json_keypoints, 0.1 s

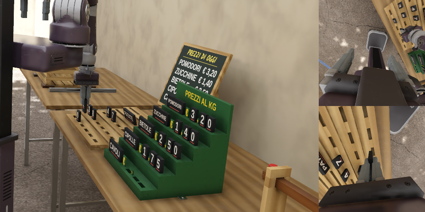R 373 -76 128, 1 1 -100, -70 71 -1, 9. L 318 148 454, 0 0 -100, 0 -100 0, 94. Base. Camera -1201 -1001 545, 91 34 -22, 37 -92 9
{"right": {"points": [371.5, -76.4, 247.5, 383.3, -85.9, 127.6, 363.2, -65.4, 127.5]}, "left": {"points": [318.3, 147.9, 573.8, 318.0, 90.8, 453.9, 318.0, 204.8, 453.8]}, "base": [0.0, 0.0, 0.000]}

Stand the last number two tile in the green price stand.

{"right": {"points": [349.5, -113.0, 274.5, 357.1, -119.9, 154.5, 343.0, -105.7, 154.5]}, "left": {"points": [318.0, 147.6, 574.0, 317.8, 90.7, 454.0, 317.8, 204.7, 454.1]}, "base": [0.1, 0.1, 0.000]}
